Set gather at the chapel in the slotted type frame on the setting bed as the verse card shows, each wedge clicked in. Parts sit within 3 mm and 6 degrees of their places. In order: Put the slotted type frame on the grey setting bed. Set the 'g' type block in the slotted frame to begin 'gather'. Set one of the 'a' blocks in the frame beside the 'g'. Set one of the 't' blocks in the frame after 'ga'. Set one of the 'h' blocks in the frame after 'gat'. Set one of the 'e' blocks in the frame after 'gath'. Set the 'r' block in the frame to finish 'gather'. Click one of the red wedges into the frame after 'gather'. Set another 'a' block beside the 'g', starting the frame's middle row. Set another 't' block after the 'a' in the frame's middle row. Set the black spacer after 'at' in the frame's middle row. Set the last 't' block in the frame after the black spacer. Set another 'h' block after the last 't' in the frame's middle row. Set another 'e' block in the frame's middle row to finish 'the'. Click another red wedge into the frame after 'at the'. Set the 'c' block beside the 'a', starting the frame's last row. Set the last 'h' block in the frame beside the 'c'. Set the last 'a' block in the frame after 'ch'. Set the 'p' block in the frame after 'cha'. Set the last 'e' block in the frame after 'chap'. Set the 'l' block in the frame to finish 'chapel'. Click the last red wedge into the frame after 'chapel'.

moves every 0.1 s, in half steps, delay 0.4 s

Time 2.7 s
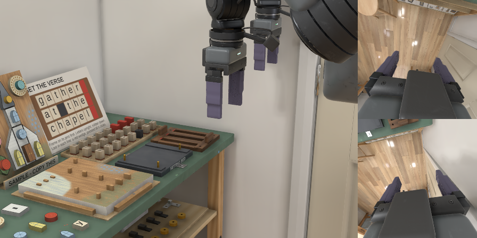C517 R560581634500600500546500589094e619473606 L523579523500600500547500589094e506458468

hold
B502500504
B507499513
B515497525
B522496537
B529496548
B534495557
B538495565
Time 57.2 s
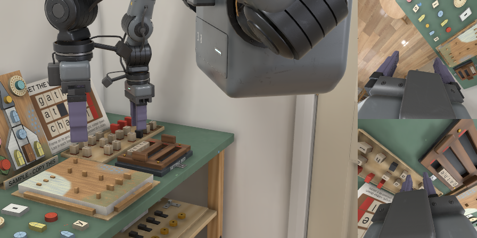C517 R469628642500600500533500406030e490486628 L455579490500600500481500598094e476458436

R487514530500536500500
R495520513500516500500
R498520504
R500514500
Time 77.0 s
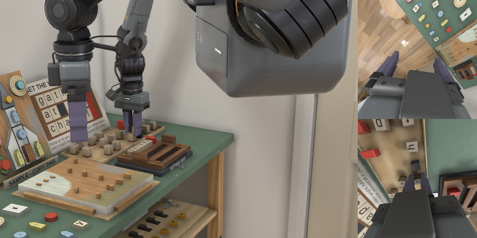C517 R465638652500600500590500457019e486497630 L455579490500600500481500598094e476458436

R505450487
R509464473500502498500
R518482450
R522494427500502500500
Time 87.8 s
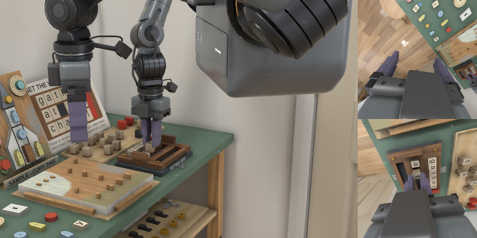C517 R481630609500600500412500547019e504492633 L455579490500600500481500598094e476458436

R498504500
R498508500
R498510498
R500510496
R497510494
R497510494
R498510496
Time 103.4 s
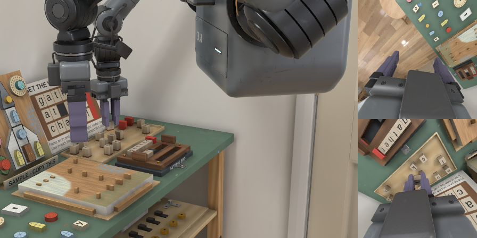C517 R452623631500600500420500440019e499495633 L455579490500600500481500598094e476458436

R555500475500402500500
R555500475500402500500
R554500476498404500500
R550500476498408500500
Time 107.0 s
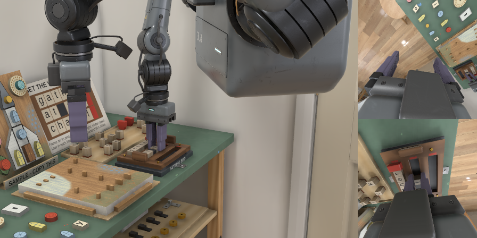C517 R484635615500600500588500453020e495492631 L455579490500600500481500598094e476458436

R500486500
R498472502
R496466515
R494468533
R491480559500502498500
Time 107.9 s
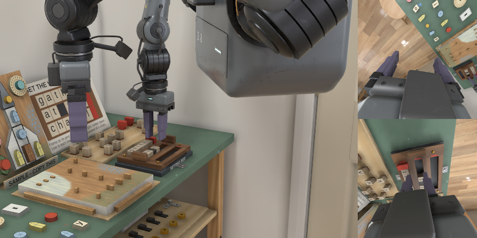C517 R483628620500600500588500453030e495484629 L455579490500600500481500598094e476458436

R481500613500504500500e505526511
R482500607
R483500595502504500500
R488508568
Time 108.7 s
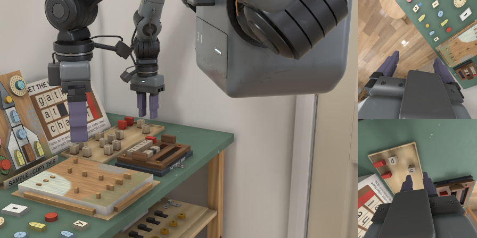C517 R475628666501600500586500449030e495491631 L455579490500600500481500598094e476458436

R500508500
hold
hold
hold
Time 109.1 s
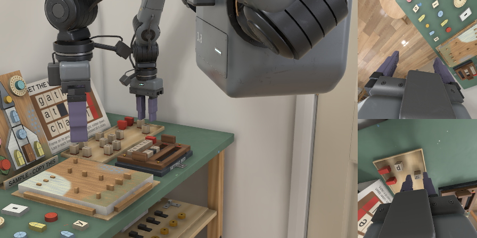C517 R475632670501600500586500449030e495497633 L455579490500600500481500598094e476458436

R500506500
R500514500498502502500
R500518500
R500520500500502500500
R500516500
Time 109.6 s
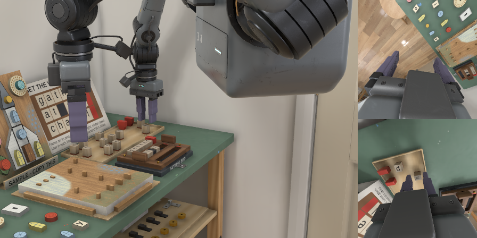C517 R475633670501600500586500449030e495497633 L455579490500600500481500598094e476458436

R500510500
hold
hold
R500500500500500500470
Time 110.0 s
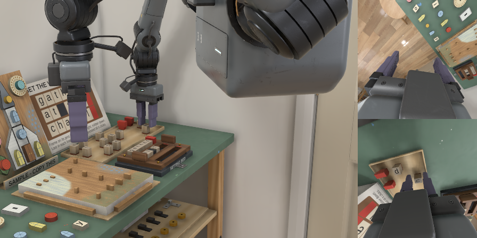C517 R475637670500600500585500447030e495501634 L455579490500600500481500598094e476458436

hold
hold
hold
hold
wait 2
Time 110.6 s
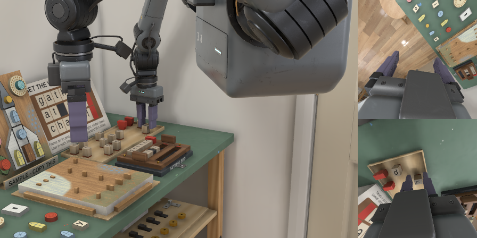C517 R475638670500600500585500447030e495502634 L455579490500600500481500598094e476458436

hold
R500486500
R500470500
R500454502
R500444500
R503448488
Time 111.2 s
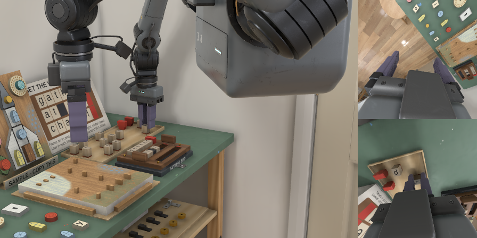C517 R475638670500600500585500447019e495502634 L455579490500600500481500598094e476458436

R507464471
R514482444500498500500
R521496421500496500500
R525500406500496500500
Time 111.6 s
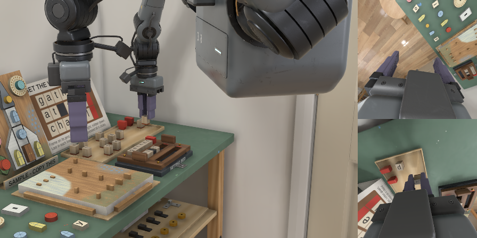C517 R475628670500600500585500447019e495493632 L455579490500600500481500598094e476458436

R527500400498496500500e511472491
R524500396498496500500
R524500396500496498500
R525500402500496498500
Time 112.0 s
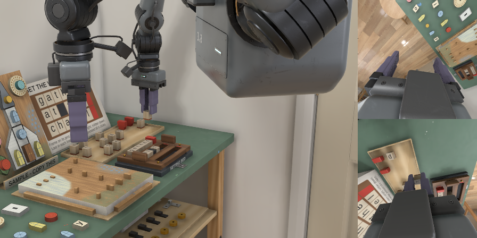C517 R478623658500600500586500449019e496484629 L455579490500600500481500598094e476458436

R522502415500496500500
R517512438
R509522461498498500500
R504526483
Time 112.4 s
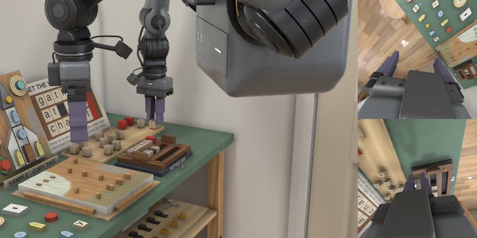C517 R483623635500600500587500451019e497479627 L455579490500600500481500598094e476458436

R502526496
R500520500
R500510500
hold
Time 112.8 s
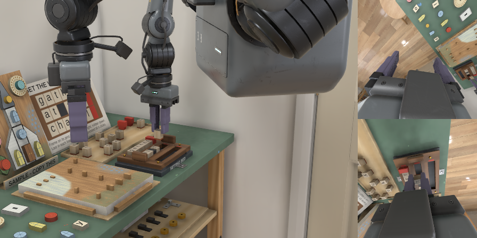C517 R487626621500600500588500453019e496481627 L455579490500600500481500598094e476458436

hold
hold
hold
hold
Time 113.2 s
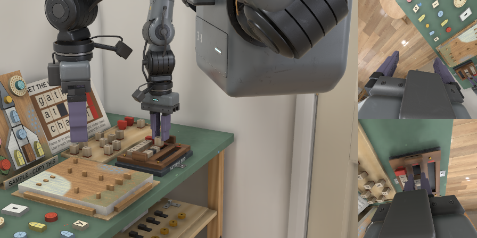C517 R487630620500600500588500453019e496485629 L455579490500600500481500598094e476458436

R500502500
R500506500
R500508500
R498510498
R498510496
R497510494
R498510496
R498510496
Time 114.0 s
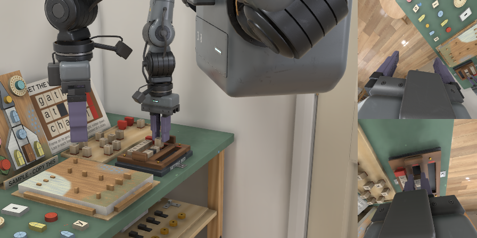C517 R487631620500600500588500453019e496486630 L455579490500600500481500598094e476458436

R498508498
R500508498
R500506498
R500504498
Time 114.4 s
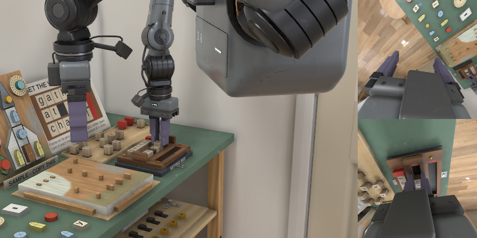C517 R486633619500600500588500453019e496489630 L455579490500600500481500598094e476458436

R500502500500500500511
hold
hold
hold
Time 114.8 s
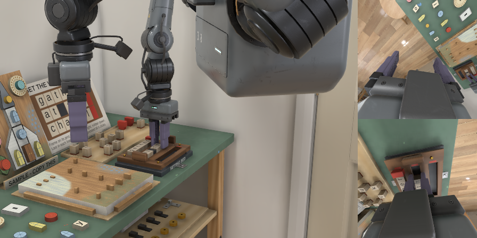C517 R486635619500600500588500453019e495491631 L455579490500600500481500598094e476458436

hold
hold
hold
hold
R500486500
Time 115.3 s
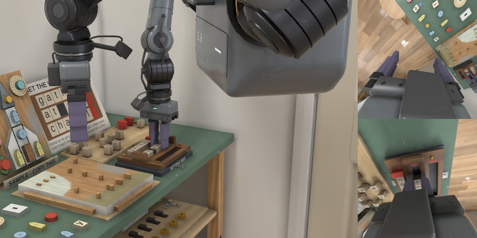C517 R486635619500600500588500453029e495491631 L455579490500600500481500598094e476458436

R498472502
R487466512500502500500
R475468525500504500500
R452480550500506500500
R432494572500508500500
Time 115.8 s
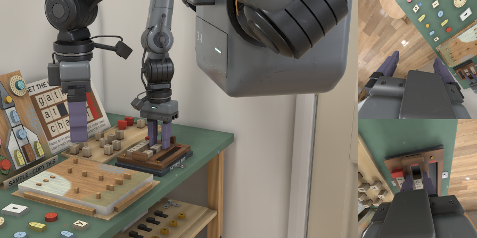C517 R486634619500600500588500453030e495490631 L455579490500600500481500598094e476458436

R418500586500508500500
R412500591500510500500
R416500586500510500500
R425502577502510500500
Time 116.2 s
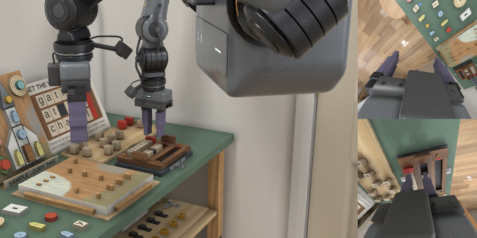C517 R480628625500600500587500451030e496484629 L455579490500600500481500598094e476458436

R446508557
R468514534500504500500
R486520516
R495520505
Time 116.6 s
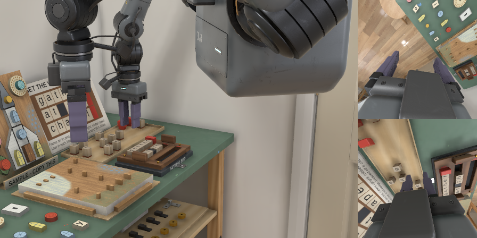C517 R462628644500600499583500445030e494490631 L455579490500600500481500598094e476458436

R500514500
R500508500
hold
hold
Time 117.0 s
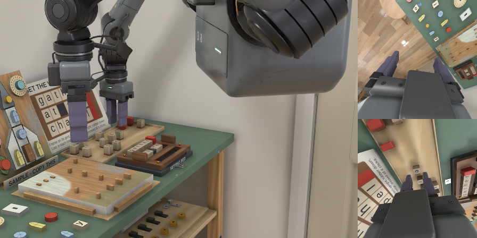C517 R453631653500600499581499442030e492499633 L455579490500600500481500598094e476458436

hold
R500506500500498500500
R500514500
R500518500
